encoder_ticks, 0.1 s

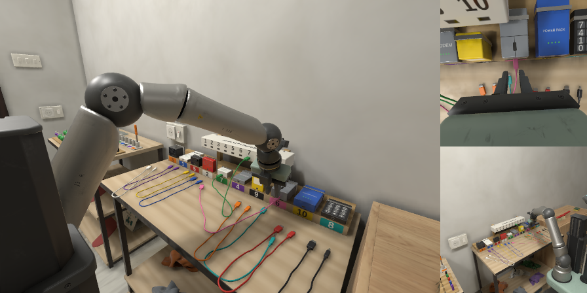R joints 96 26 -20 88 24 49 -38, -152 -587 76, 1 -38 -92, -100 -3 0, 23. Torso joints 247. Base. Camera -393 -30 423, 62 -72 -31, -76 -65 2
3146,2340,1819,3052,2320,2606,1617,23,247,0,0,2048

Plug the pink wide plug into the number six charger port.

3121,2274,1827,3111,2302,2616,1594,23,247,0,0,2048
